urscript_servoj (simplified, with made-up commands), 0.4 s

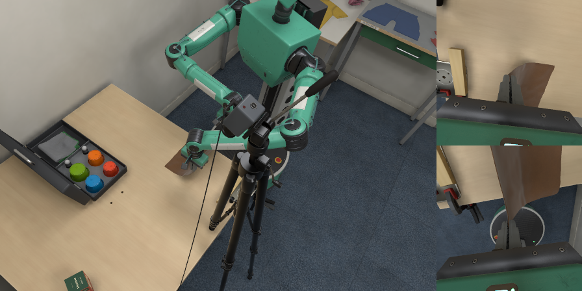R joints 76 -2 -92 98 -104 91 82, 412 153 151, 0 -1 -100, 32 -95 1, 2. L joints 96 37 -114 85 -83 69 -115, 659 238 152, 0 -1 -100, 32 -95 1, 2. Torso joints 622. Base. Camera 1139 850 1418, -41 -42 -81, -80 59 11
right: servoj([1.3212, -0.0389, -1.6076, 1.7126, -1.8227, 1.5874, 1.4258])
right: rq_move(251)
left: servoj([1.6760, 0.6458, -1.9960, 1.4906, -1.4450, 1.2124, -2.0120])
left: rq_move(251)
set_torso([0.622])
set_base([0.000, 0.000, 0.0000])

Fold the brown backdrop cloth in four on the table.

right: servoj([1.2902, -0.1177, -1.6374, 1.6351, -1.8529, 1.5623, 1.4357])
right: rq_move(255)
left: servoj([1.6523, 0.7085, -2.0098, 1.5156, -1.4746, 1.1847, -2.0423])
left: rq_move(255)
set_base([0.000, 0.000, -0.0002])
